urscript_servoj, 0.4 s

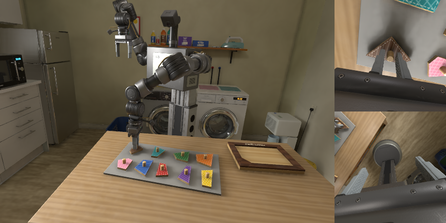R joints 161 19 -121 122 -49 54 -166, 360 -140 473, 0 0 -100, 0 -100 0, 110. L joints 94 18 -128 90 -53 4 106, 539 187 35, 0 0 -100, 83 55 0, 25. Torso joints 764. Base. Camera 1127 900 543, -72 -62 -32, -66 75 5
servoj([2.8066, 0.3393, -2.1051, 2.1207, -0.8636, 0.9500, -2.8975]) # right
rq_move(0) # right
servoj([1.6433, 0.3076, -2.2294, 1.5727, -0.9320, 0.0684, 1.8476]) # left
rq_move(198) # left
set_torso([0.764])
set_base([0.000, 0.000, 0.0000])

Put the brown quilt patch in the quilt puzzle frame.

servoj([1.6504, 0.3095, -2.2262, 1.5779, -0.9373, 0.0724, 1.8497]) # left
rq_move(255) # left
set_base([0.000, 0.000, -0.0005])
